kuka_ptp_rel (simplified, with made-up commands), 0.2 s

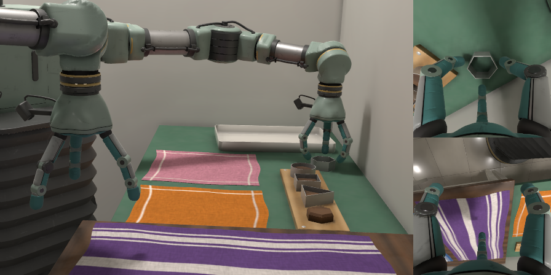R joints 104 29 -98 112 -111 103 139, 441 -99 132, 0 0 -100, 0 100 0, 142, tips 0 -82 147, 71 41 147, -71 41 147. L joints 90 71 -97 53 -117 101 67, 447 666 40, 0 0 -100, -44 90 0, 72, tips 0 43 146, 38 -22 147, -39 -22 147. Torso joints 284. Base. Camera 1137 -652 433, -61 75 -24, 77 64 3

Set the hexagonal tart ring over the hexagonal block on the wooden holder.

L: PTP_REL {A1 -2.03, A2 -0.24, A3 0.52, A4 -0.43, A5 1.24, A6 -2.01, A7 0.65}
L: GRIP(63.5)
L: SET_thumb({thumb_x 0.0, thumb_y -2.7, thumb_z 0.0})
L: SET_index({index_x -2.4, index_y 1.1, index_z 0.0})
L: SET_middle({middle_x 2.5, middle_y 0.8, middle_z 0.0})
